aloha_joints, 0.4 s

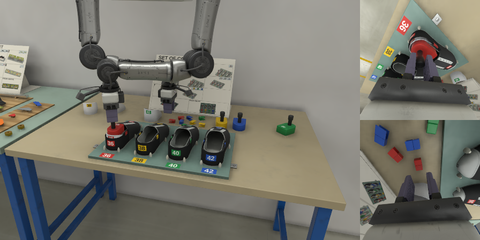R joints 13 2 -121 90 10 -81 29, -42 57 67, 0 1 -100, 100 1 0, 30. L joints 8 0 -60 90 7 -94 0, 272 -70 137, 0 1 -100, -87 -49 0, 20. Torso joints 611. Base. Camera 1135 397 538, -89 -22 -39, -24 97 2
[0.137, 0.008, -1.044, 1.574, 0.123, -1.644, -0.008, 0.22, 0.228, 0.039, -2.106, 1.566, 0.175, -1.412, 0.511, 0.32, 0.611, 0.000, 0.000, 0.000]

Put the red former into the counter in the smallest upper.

[0.135, 0.007, -1.045, 1.534, 0.120, -1.603, -0.012, 0.00, 0.228, 0.039, -2.106, 1.566, 0.175, -1.412, 0.511, 0.33, 0.611, 0.000, 0.000, 0.000]
